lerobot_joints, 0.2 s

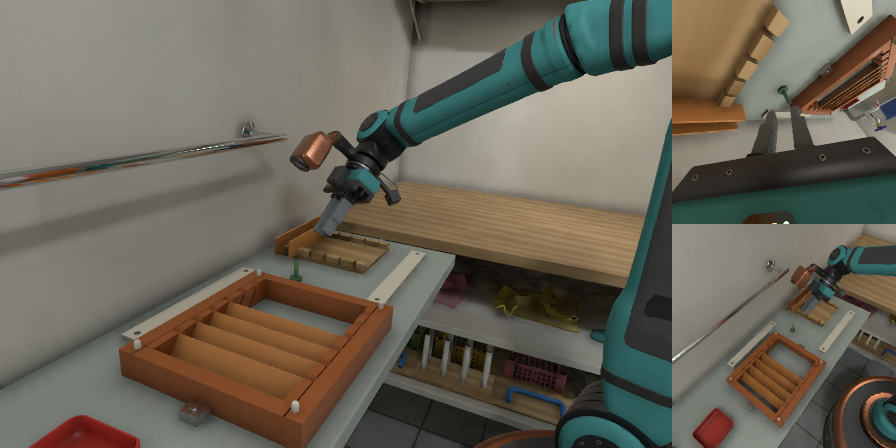R joints 9 -5 122 47 73 -89, 574 76 86, 7 69 -72, -89 37 26, 20. Camera 96 704 345, 56 -77 -30, -80 -60 6
{"j1.pos": 9.1, "j2.pos": -5.2, "j3.pos": 122.1, "j4.pos": 46.7, "j5.pos": 72.9, "j6.pos": -89.3, "grip.pos": 18}

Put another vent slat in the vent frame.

{"j1.pos": 10.9, "j2.pos": -0.7, "j3.pos": 116.4, "j4.pos": 41.3, "j5.pos": 77.4, "j6.pos": -99.7, "grip.pos": 18}
